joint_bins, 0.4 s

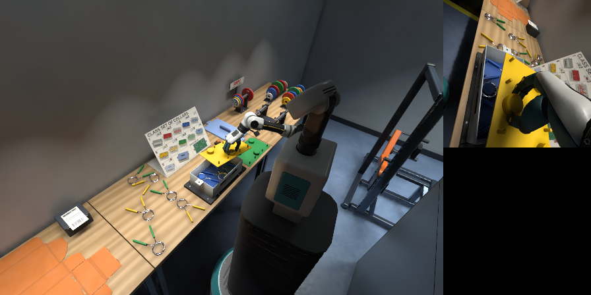R joints -5 58 124 77 -68 -28, 383 -291 186, 2 4 -100, 57 82 4, 36, tips 15 22 124, 24 73 125, 7 72 125, -10 42 56, -22 42 51. Torso joints 430. Base. Camera -21 655 1099, 34 -68 -65, -87 -49 5

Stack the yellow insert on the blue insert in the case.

128 127 127 128 128 126 55 128 128 128 128 128 128 128 128 128 128 128 128 128 128 128 128 92 132 163
